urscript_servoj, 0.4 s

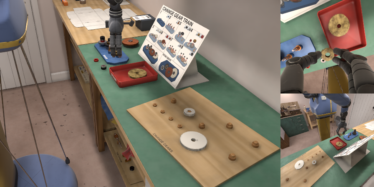R joints 103 16 -120 122 -61 -3 -62, 564 14 971, 0 1 -100, -28 -96 -1, 33, tips 0 -29 176, 15 27 178, -15 27 178. Torso joints 831. Base. Camera 317 -1288 1571, 23 81 -54, 96 -27 1
servoj([1.7922, 0.2786, -2.0961, 2.1213, -1.0567, -0.0578, -1.0874])
rq_move(199)
set_thumb([0.000, -0.029, 0.176])
set_index([0.015, 0.027, 0.178])
set_middle([-0.015, 0.027, 0.178])
set_torso([0.831])
set_base([0.000, 0.000, 0.0000])

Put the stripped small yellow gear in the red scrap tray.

servoj([1.8118, 0.3998, -2.1862, 2.1708, -1.0113, -0.0961, -1.4966])
rq_move(224)
set_thumb([0.000, -0.017, 0.172])
set_index([0.015, 0.018, 0.175])
set_middle([-0.015, 0.018, 0.175])
set_torso([0.830])
set_base([0.000, 0.000, 0.0003])
